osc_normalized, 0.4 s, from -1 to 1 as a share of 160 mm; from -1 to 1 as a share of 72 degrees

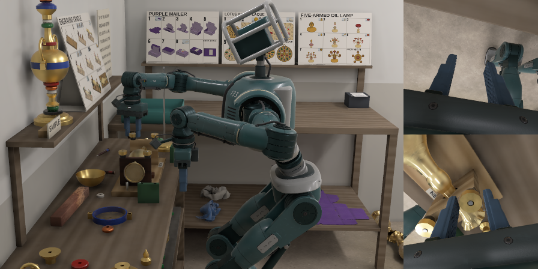R 504 -65 894, 0 0 -100, 93 -37 0, 35. L 279 402 861, 0 0 -100, 0 -100 0, 40. Base. Camera 180 1933 1420, 3 -97 -25, -100 -3 1

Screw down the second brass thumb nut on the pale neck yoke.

[-0.003, -0.004, -0.001, -0.006, 0.005, 0.111, 0.29, 0.000, 0.000, 0.000, 0.000, 0.000, 0.000, 0.28, 0.000, 0.000, 0.000]
